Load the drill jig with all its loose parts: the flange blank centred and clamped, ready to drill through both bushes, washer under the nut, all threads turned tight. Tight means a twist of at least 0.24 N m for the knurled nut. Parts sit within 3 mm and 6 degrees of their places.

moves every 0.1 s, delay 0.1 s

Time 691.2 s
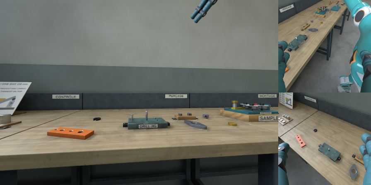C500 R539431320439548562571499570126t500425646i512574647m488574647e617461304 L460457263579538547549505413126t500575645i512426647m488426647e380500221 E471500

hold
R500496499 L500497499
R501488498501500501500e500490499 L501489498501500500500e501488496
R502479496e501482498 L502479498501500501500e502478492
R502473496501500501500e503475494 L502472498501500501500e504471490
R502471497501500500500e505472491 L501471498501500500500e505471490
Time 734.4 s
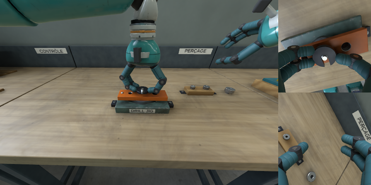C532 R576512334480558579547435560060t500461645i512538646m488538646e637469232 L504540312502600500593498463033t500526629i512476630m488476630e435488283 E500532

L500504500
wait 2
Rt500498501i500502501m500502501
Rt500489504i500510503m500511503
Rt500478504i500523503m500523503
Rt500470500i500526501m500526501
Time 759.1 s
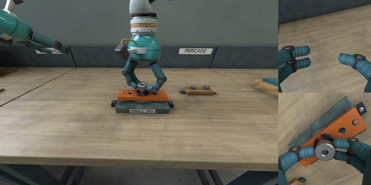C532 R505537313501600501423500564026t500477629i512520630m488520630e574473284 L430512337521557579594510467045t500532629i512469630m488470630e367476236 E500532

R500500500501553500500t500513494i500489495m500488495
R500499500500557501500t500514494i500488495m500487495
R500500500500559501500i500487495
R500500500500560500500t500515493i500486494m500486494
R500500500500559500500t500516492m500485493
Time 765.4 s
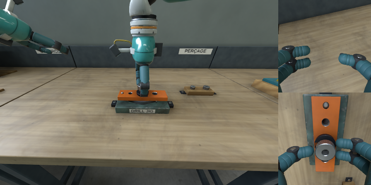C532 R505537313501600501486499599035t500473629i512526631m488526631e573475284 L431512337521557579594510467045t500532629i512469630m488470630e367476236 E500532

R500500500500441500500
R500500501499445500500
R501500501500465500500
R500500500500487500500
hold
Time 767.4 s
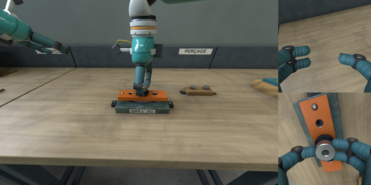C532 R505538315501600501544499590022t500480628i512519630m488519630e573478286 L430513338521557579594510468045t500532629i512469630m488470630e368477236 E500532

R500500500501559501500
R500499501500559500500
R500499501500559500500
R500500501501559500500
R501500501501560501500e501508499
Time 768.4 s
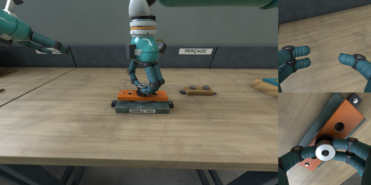C532 R501538318501600501553501415022t500480628i512519630m488519630e569482287 L427513342522557579594510467045t500532629i512469630m488470630e363477241 E500532

R501500500500560501500
R501499500501560501500e501510498
R502499500500559500500
R501499500500559500500
R501499499500559500500
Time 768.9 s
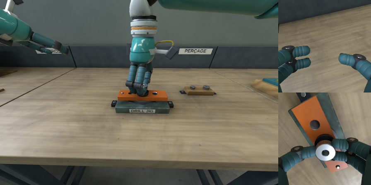C532 R505538313501600501439502421022t500480628i512519630m488519630e572487282 L430512337521557579594510467045t500532629i512469630m488470630e367476236 E500532

R501499499500559500500
R501499499500559500500
R501499499501555500500
R501499500501535500500
R501499500500513500500
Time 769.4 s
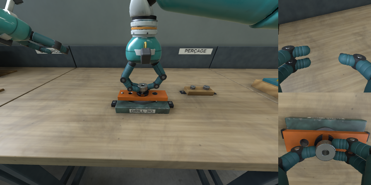C532 R502538318501600501400501502022t500480628i512519630m488519630e568491285 L427513342522557579594510467045t500532629i512469630m488470630e363477241 E500532

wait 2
Rt500512494i500489495m500489495
Rt500504498i500496498m500496498
Rt500499500i500501500m500501500
Rt500498500i500502500m500502500
Rt500497500i500503500m500503500
Rt500496501i500503500m500503500
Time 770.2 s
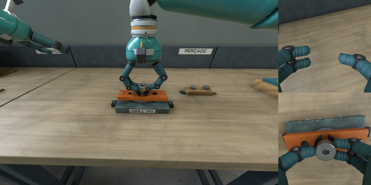C532 R506537313501600501400501507027t500478629i512522631m488521631e572491281 L431512337521557579594510467045t500532629i512469630m488470630e367476236 E500532

Rt500496500i500504500m500504500
hold
Rt500499500
hold
R499500500500496501500
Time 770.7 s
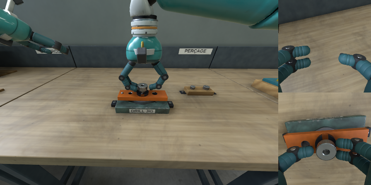C532 R506537313501600501400501506035t500474629i512526631m488526631e572490281 L431512337521558579594510467045t500532629i512469630m488470630e367476236 E500532

R499500500500476500500
R500500500500455500500
R500500501500446500500
R500500501500444500500
R500500500500443499500
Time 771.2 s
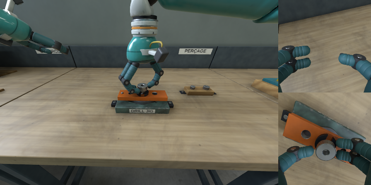C532 R506538313501600501417501444035t500474629i512526631m488526631e573488282 L431512337521557579594510467045t500532629i512469630m488470630e367476236 E500532

R499500500500443499500e500495502
R499500500499443500500
R499500500499443500500
R500499501500443500500
R499500499500443500500
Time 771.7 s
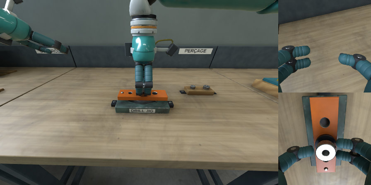C532 R505537313501600501510501400035t500474629i512526631m488526631e573484283 L431512337521557579594510467045t500532629i512469630m488470630e367476236 E500532

R499500500500443500500
R499500500500443500500
R500500499500444500500
R500500499500443500500
R500500500500443499500
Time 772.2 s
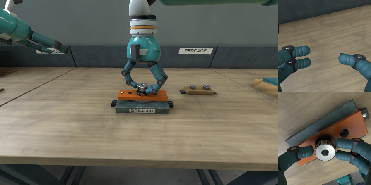C532 R505537313501600501592500460035t500474629i512526631m488526631e573480283 L431512337521557579594510467045t500532629i512469630m488470630e367476236 E500532

R500500500500443499500
R500500499500443500500
R501500499500443500500
R501500499499443500500
R500500500499443500500
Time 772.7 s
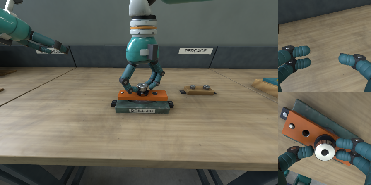C532 R505537313501600501572498570035t500474629i512526631m488526631e573477284 L431512337521557579594510467045t500532629i512469630m488470630e367476236 E500532

R500500500500443500500
R501500500500443500500
R501500500500443499500
R501500500500448499500
R500499500500467500500
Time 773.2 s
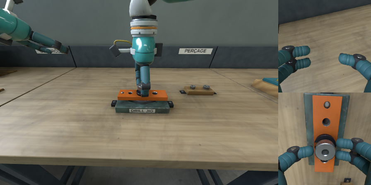C532 R505537313501600502484499599035t500474629i512526631m488526631e574475284 L431512337521557579594510467045t500532629i512469630m488470630e367476236 E500532

hold
R500500500500498500500
hold
hold
R499500500499502500500t500505500i500496500m500495500
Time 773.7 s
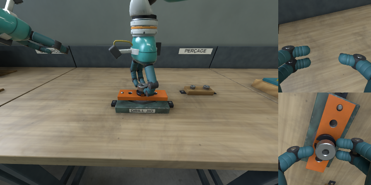C532 R505537313501600502465499594035t500474629i512526631m488526631e574474284 L431512337521557579594510467045t500532629i512469630m488470630e367476236 E500532

Rt500506500i500495500
R500500500500502501500i500495500m500495500
R500500500500502501500t500498500i500495500m500495500
R500500500500502500500i500495500m500499500
R500500500500506500500t500504497i500495497m500495497
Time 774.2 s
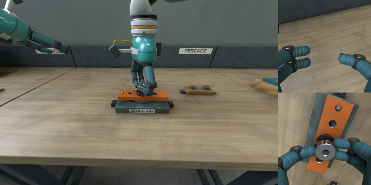C532 R505537313500600501469499595027t500477630i512521631m488521631e574475284 L431512337521557579594510467045t500532629i512469630m488470630e367476236 E500532

R500500499500524500500t500512494i500490495m500490495
R500500499500543500500t500518490i500487492m500485492
R500499499500553500500t500515492
R500499500500557500500t500516492i500485493m500485493
R500499500500559500500e499507499
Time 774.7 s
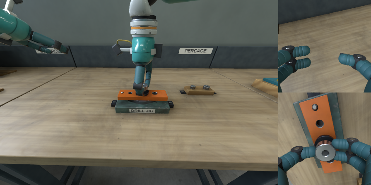C532 R505537313501600501544499590022t500480628i512519630m488519630e573476284 L431512337521558579594510467045t500532629i512469630m488470630e367476236 E500532

R500499500500560500500
R500499500500560500500
R500499500500559500500
R500499500500559500500
R500499500500560500500
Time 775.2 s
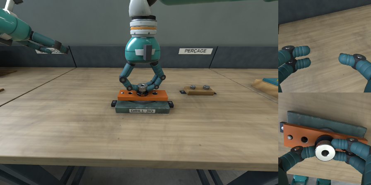C532 R505538313501600501599499512022t500479629i512518630m488519630e573478283 L431512337521557579594510467045t500532629i512469630m488470630e367476236 E500532

R500499500500560500500
R500499500500559500500
R500499500500559500500
R501499500500560500500
R501499500500560500500e499509498
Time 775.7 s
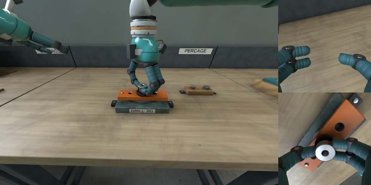C532 R505538313500600500554500416022t500479629i512518630m488519630e573481283 L431512337521558579594510467045t500532629i512469630m488470630e367476236 E500532

R500499500500555499500
R500499500500535499500
R500499500500513500500
hold
hold
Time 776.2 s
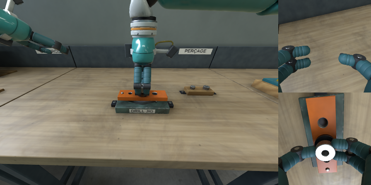C532 R505538313501600501493501400022t500479629i512518630m488519630e573484283 L431512337521557579594510467045t500532629i512469630m488470630e367476236 E500532

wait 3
R500498500
hold
hold
Rt500509496i500493497m500492497
Rt500500499i500499500m500499500
Rt500498500i500501500m500501500
Rt500497499i500502499m500502499
Rt500497500i500503499m500503499
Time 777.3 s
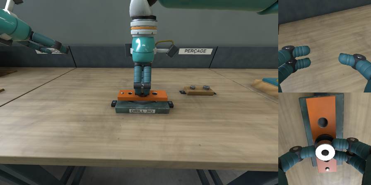C532 R505537313501600501493501400026t500477629i512520631m488521631e573484283 L431512337521557579594510467045t500532629i512469630m488470630e367476236 E500532

Rt500496500i500505499m500505499
Rt500497501i500505500
Rm500503500
Ri500501500
hold
R499497500500499500500
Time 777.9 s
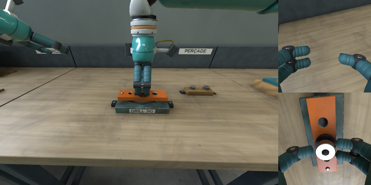C532 R505537313501600500493501400035t500473630i512526630m488526630e573484283 L431512337521558579594510467045t500532629i512469630m488470630e367476236 E500532

R499491500500496500500
R499490500500495500500
R500494500
hold
hold
